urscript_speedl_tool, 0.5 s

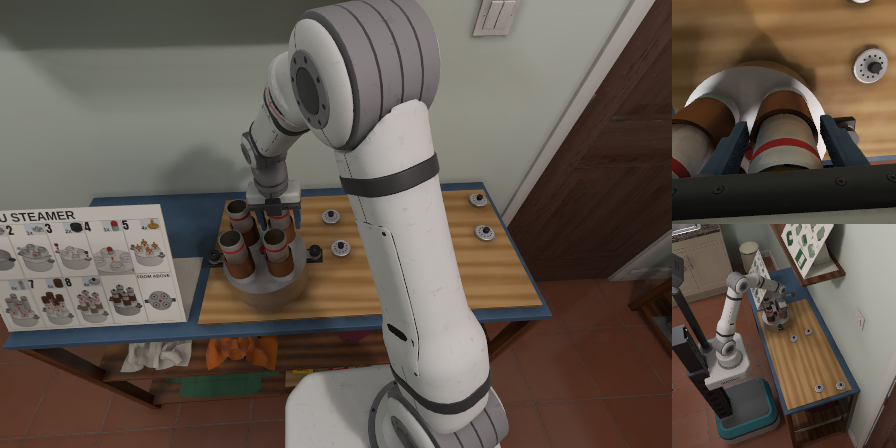R -133 582 489, 1 100 0, 100 -1 5, 70. Base. Camera 752, 0 77 64, 100 0 0

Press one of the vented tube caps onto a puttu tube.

speedl(in_tool([0.000, 0.002, -0.050, 0.00, 0.00, 0.00]), a=5)
rq_move(91)
set_base([0.000, 0.000, 0.000])
